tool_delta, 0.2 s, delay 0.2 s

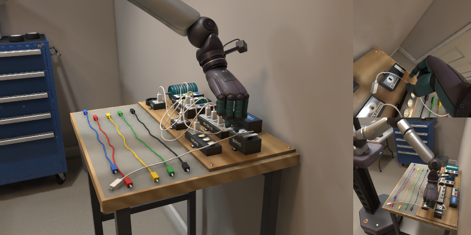R 129 289 741, 0 100 0, 47 0 -88, 7, tips 15 31 124, 15 62 125, 6 44 74, -10 40 66, -22 39 59. Base. Camera 1190, -1 34 94, 100 2 0

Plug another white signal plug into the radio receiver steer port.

R500501515500500505500t500500500i500500500m500500500r500500500l500500500 B500500500
